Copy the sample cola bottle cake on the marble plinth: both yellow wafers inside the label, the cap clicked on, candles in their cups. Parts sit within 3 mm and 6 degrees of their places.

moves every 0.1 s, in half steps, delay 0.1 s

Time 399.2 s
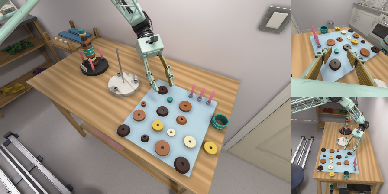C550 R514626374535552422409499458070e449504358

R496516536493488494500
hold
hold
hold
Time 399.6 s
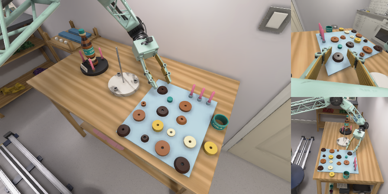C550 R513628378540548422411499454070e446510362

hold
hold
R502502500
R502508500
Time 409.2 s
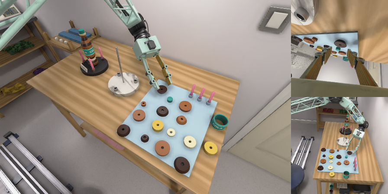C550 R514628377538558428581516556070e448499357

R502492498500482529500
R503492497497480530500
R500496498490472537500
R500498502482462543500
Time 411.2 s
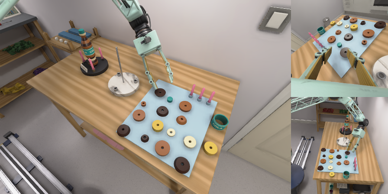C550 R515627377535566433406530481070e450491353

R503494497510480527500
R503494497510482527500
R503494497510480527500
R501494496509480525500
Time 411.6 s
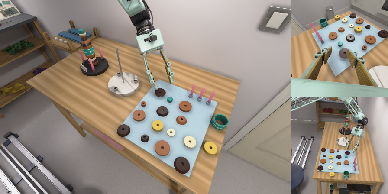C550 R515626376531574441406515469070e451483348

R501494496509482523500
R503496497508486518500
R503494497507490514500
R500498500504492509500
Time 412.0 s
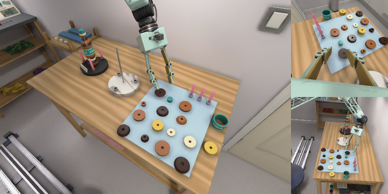C550 R515625375526582450410502456070e454473341

hold
hold
hold
hold
hold
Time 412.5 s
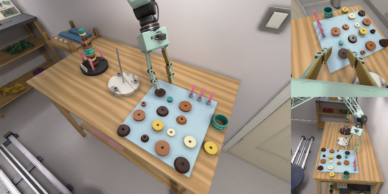C550 R515625375525584452411500454070e454472340

R492500488
R485500476
R481498473
R482500478
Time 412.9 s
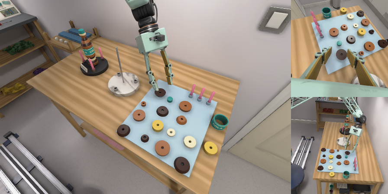C550 R513625371526584452411501454070e453469339

R489500485
hold
hold
hold
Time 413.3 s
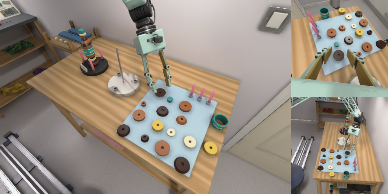C550 R512625369526584452411500454070e453468338

hold
R500516500
R500530500
R500538500
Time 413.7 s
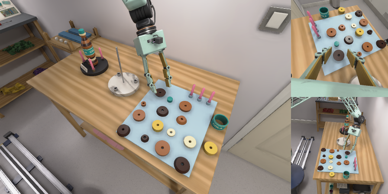C550 R511627369525584452411500454070e453469339

R498534500
R498528502
R500518502
R500508500
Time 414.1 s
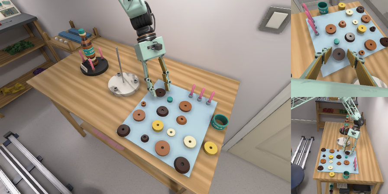C550 R511633370525584451411500454070e454474341

hold
hold
hold
R500500500500500500482
hold
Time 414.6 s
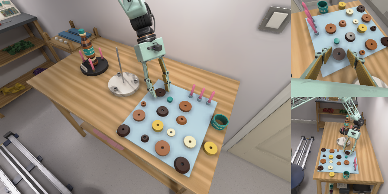C550 R511634369525584451411500454070e454474342

hold
hold
R500502500500500500493
hold
hold
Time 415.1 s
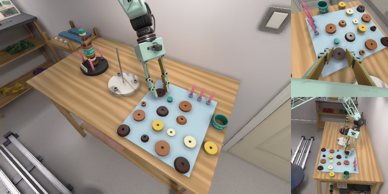C550 R511634369525584451411500454055e454474342

hold
R500478500
R498454500
R487432493
R473426484500498502500
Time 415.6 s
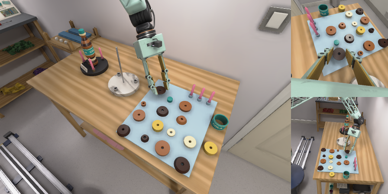C550 R511628369526584452411501454055e453471340

R454426469498494502500
R437428461498492502500
R428430464498492500500
R426426471498492502500
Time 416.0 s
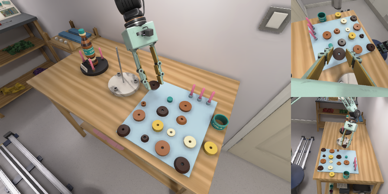C550 R498611362529584455415502448055e441450330

R428422484495492503500
R433418499495492503500
R438418519495492503500
R447418537496492501500
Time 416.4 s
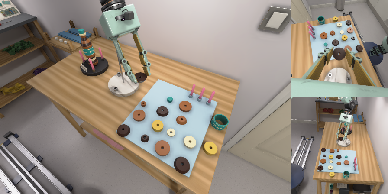C550 R484594362533584457419501441055e428437322

R455422554496492501500
R462426567498492502500
R467434577498492502500
R466442580498492500500
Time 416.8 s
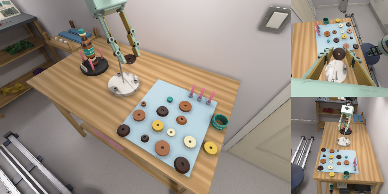C550 R476578375534584459423500436055e420434321

R454462576498492500500
R443482565
R445500545500496498500
R457506527
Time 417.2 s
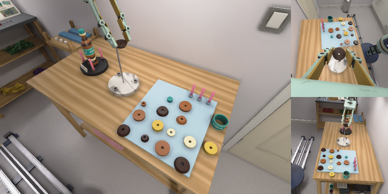C550 R466572387536584459425500433055e415436325

R477506513
hold
hold
hold
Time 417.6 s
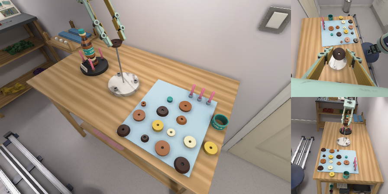C550 R462573389537584460426500433055e411437327

hold
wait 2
R498506500
R496512499
R498518500
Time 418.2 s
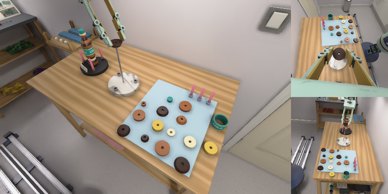C550 R462574389537584460426500433055e411438327

R500522500
R500534500
R500548502
R500568502
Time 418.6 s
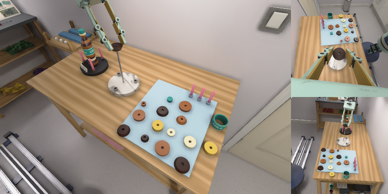C550 R462580389537584459426500433055e412441331

R500582500
R500592500
R500592500
R500592500
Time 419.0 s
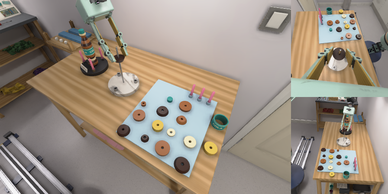C550 R462598389537583458426499433055e413450339

R500590500
R498590500
R500588500
R500576500
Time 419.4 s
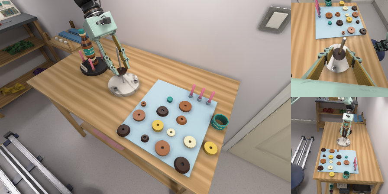C550 R462615389537583458426499433055e415458345

R500560500
R498540500
R498526500
R500512500
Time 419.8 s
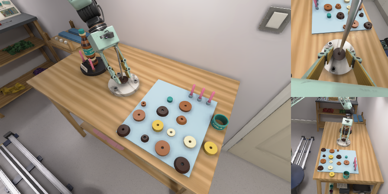C550 R461629389537583459426500433055e416467351

hold
hold
R500500500500500500514
hold
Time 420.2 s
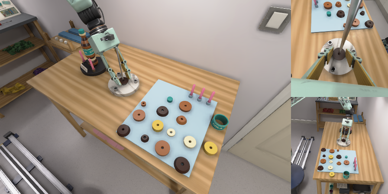C550 R462630389537584460426500433055e416467351

hold
hold
hold
hold
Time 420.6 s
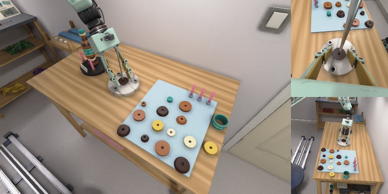C550 R461630389537584460426500433070e416467351

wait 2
R486490515
R473478531
R462468541
R467462538
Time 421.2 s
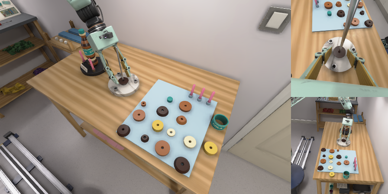C550 R459628392537584460426500433070e414467351

R486456517
R510450492
R534442467
R550434452
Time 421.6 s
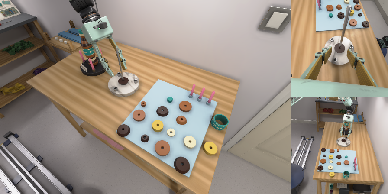C550 R456619396537584460426500433070e411463349

R558432443
R561436438
R561444430
R557458420
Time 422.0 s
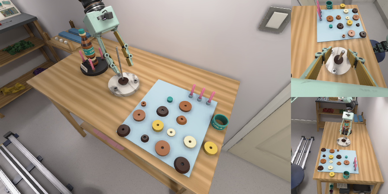C550 R467605385537584461426500432070e417450337

R552482413
R548506406
R537530406
R528548410
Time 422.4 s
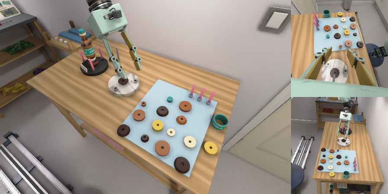C550 R479601364536584461426500432070e425439325

R519562416
R514570419
R509572422
R508566428
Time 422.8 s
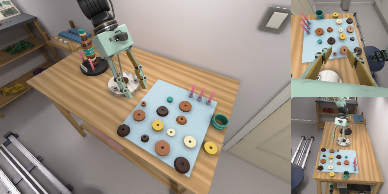C550 R483613349537584460426500433070e430441325

R506552444
R504536462
R500518480
hold
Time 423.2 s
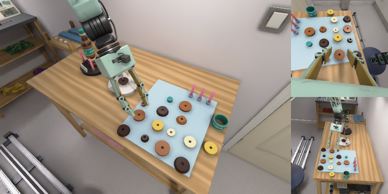C550 R484624336537584460426500433070e435445327

hold
hold
hold
R500514498
R500530498
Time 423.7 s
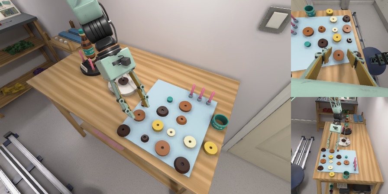C550 R484625336537584460426500433070e436446328

R502538500
R500534500
R500526500
R500520500
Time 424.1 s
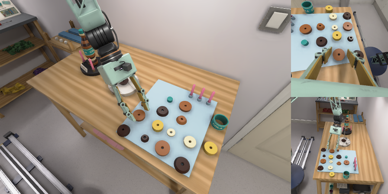C550 R484632335537584459426500433070e438451332

hold
R500502500
hold
hold
